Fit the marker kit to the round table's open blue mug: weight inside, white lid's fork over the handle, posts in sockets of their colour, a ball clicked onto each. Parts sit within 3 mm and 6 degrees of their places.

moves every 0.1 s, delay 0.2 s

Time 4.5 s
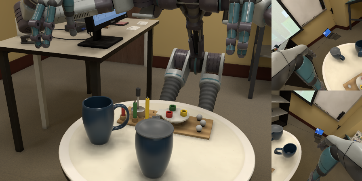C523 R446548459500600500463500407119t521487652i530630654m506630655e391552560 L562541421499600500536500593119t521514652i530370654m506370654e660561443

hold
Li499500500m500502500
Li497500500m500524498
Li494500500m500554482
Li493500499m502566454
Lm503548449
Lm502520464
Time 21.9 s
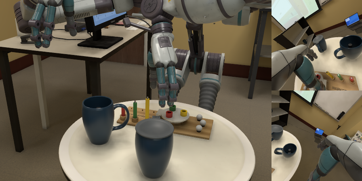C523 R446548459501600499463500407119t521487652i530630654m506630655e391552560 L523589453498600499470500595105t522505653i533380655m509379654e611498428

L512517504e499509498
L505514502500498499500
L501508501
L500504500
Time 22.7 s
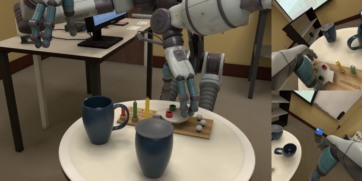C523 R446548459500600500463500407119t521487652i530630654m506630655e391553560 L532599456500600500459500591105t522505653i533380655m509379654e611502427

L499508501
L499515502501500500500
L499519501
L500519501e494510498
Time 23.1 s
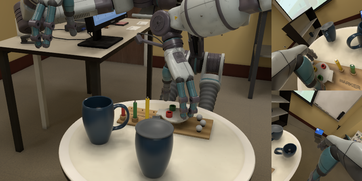C523 R446548459500600500463500407119t521487652i530630654m506630655e391553560 L532602456500600500458500591105t522505653i533380655m509379654e610505427

L500514500
L500508500
L500504500
hold
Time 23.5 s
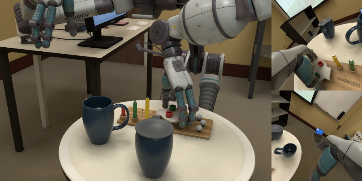C523 R446548459500600500463500407119t521487652i530630654m506630655e391553560 L532608457500600501459500591105t522505653i533380655m509379654e608508426

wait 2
Lt500496500i500503500m500504500
Lt500492500i500506500m500507500
Lt500490500i500509500m500510500
Lt500489500i500510500m500511500
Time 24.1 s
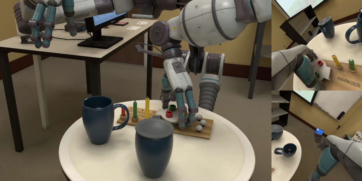C523 R446548459500600500463500407119t521487652i530630654m506630655e391553560 L532608457500600501459499591098t522501653i533383655m509383654e608508426

Lt499495500i500510500m500511500
Lt499499500i500499500m500501500
Lt500494501i500499500m500501500
Lt501487501i500501500m500502500
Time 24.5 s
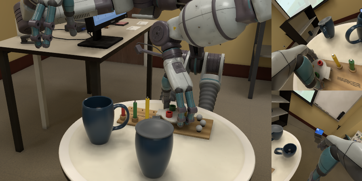C523 R446548459500600500463500407119t521487652i530630654m506630655e391553560 L532608457500600501459499591085t521496653i534391655m509392655e608508426

Lt501484500i500505500m500505499
Lt501487500i500506500m500506499
Li499507500m500507499
L500499500t500488500
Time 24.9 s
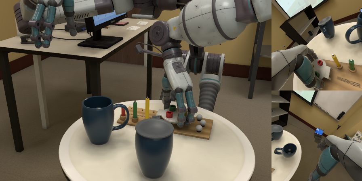C523 R446548459500600500463500407119t521487652i530630654m506630655e391553560 L532608457500600501459499591083t522493654i534389655m509390654e608508426

L500496500
L500491500
L499483500500501500500
L498476500500504500500
L495470498500511500500e511477506
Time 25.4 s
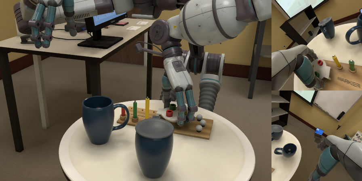C523 R446548459500600500463500407119t521487652i530630654m506630655e391553560 L532606457500600501459499591083t522493654i533390655m509390654e609507426

L491469496500520500500e519470507
L485470494500528500500e523472508
L482474493500532500500e527479508
L479477491501533500500e530482508
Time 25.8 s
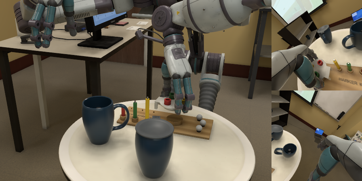C523 R446548459501600500463500407119t521487652i530630654m506630655e391552560 L529594455500600500477500597083t522493654i533390655m509390654e615496429

L477479490501532501500e529488508
L476481490501532501500e529492507
L476483490501533501500e529497506
L475486489501533502500e526499506
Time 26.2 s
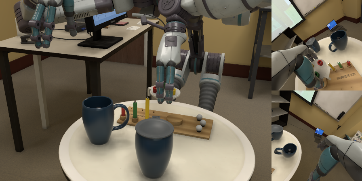C523 R446548459501600500463500407119t521487652i530630654m506630655e391552560 L521585452502600500522499598083t522493654i533390655m509390654e625490432

L475487489501533502500e523501505
L475489490501533502500e518502504
L474489489501533502500e513501503
L473490488501533502500
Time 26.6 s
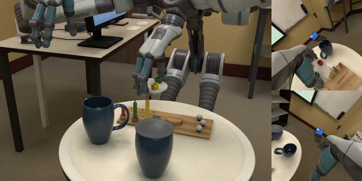C523 R446548459500600500463500407119t521487652i530630654m506630655e391553560 L511579448502600500563499577083t522493654i533390655m509390654e633489434

L473491488501533501500
L474492489501532501500
L475493489501531502500e490503497
L475495489501530502500e487509494
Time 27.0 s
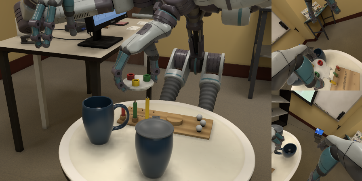C523 R446548459500600500463500407119t521487652i530630654m506630655e391553560 L500575443502600499591498541083t522493654i533390655m509390654e633489434

L475496489501530501500e485529488
L475497490501530501500e481543485
L474499489502531501500
L473499488501532501500
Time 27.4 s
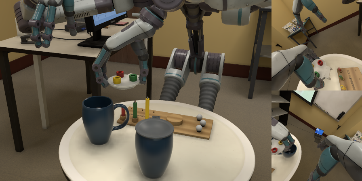C523 R446548460500600500463500407119t521487652i530630654m506630655e391553560 L491573439501600499600499500083t522493654i533390655m509390654e627498430

L473501489501532500500
L475504491500530500500e458529493
L479508492500524500500e463522496
L485510494500516500500e472516498
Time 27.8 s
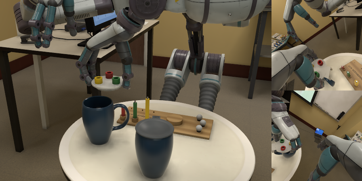C523 R446548459500600500463500407119t521487652i530630654m506630655e391553559 L480573434501600500590499457083t522493654i533390655m509390654e612513426

L493513497500508500500e485512499
L497510498
L500507500
hold
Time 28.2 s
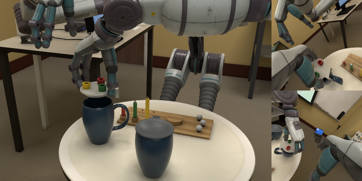C523 R446548459500600500463500407119t521487652i530630654m506630655e391552560 L475577432500600500580499439083t522493654i533390655m509390654e605518425

L500501500
hold
hold
hold
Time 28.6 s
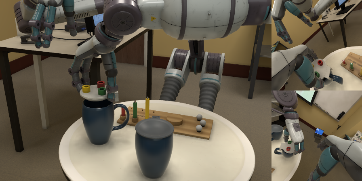C523 R446548459500600500463500407119t521487652i530630654m506630655e391552560 L475579432500600499580499440083t522493654i533390655m509390654e605519425

L501502499
L501505498
L501507498500501500500
L501508499
L501509500
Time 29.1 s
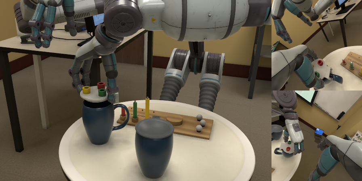C523 R446548459500600500463500407119t521487652i530630654m506630655e391552560 L475580431500600499580499440083t522493654i533390655m509390654e605520425

L500510500
L500509500
L500508500e501500500
L500505500e501499500
